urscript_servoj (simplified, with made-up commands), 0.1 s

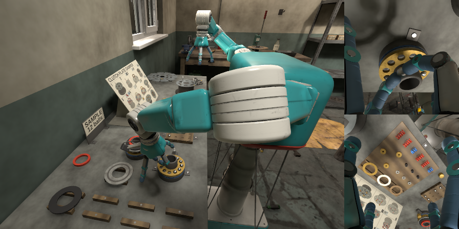R joints 91 87 -45 130 128 -106 -18, 280 -292 1152, 0 0 -100, 0 100 0, 126, tips 0 -72 123, 71 0 123, 0 71 123, -71 0 123. L joints 102 74 -114 107 -62 59 5, 416 301 921, -12 -19 -97, 85 -53 0, 8, tips 0 11 110, 83 0 119, 0 -11 110, -79 0 120. Torso joints 429. Camera 318 713 1366, 11 -85 -51, -99 -13 1
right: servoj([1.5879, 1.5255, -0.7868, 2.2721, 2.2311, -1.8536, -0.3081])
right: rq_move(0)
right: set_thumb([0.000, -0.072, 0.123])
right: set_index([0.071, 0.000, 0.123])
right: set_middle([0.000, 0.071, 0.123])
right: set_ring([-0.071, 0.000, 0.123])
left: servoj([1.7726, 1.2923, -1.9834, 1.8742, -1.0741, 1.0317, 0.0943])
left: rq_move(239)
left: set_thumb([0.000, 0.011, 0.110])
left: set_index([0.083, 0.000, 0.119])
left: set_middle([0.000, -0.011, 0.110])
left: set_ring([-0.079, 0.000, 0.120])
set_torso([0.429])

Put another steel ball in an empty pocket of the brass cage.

right: servoj([1.5853, 1.5270, -0.7875, 2.2737, 2.2292, -1.8517, -0.3099])
left: servoj([1.7410, 1.3610, -1.9972, 1.9449, -1.0920, 1.0010, 0.0675])
left: rq_move(255)
left: set_thumb([0.000, 0.008, 0.108])
left: set_index([0.086, 0.000, 0.116])
left: set_middle([0.000, -0.006, 0.108])
